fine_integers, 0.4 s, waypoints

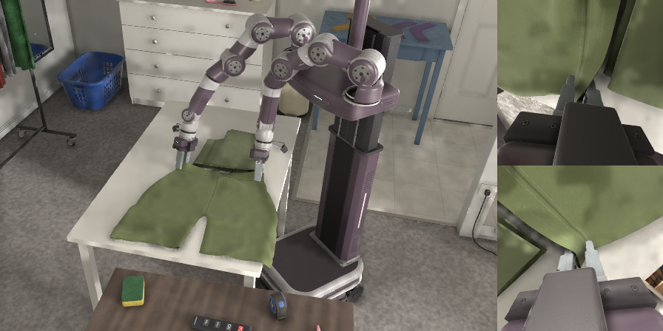R 535 -295 26, 30 14 -94, 91 26 33, 20. L 296 -67 27, 25 23 -94, -67 -66 -35, 20. Base. Camera 1214 1272 1264, -44 -68 -59, -85 52 3
53453,-29459,2648,17617,23638,4394,2007,29637,-6724,2714,-25942,10889,-2095,2006,0,0,0

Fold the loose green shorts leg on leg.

52283,-30624,2875,17618,23645,4284,2008,28551,-7665,2888,-26586,11163,-1699,2007,-11,-14,0
